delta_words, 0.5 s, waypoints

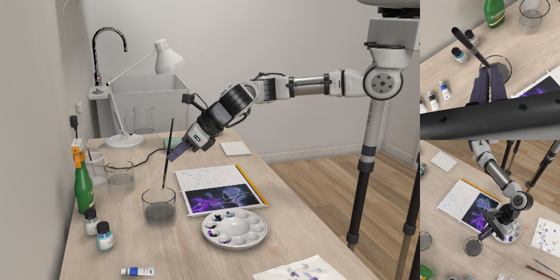R -100 363 855, -72 68 12, 17 0 99, 5. Camera 575, 0 35 94, 100 1 0

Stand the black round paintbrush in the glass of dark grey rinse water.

R right 9 down 60 near 1 tipaway 1 tipleft 6 close 5
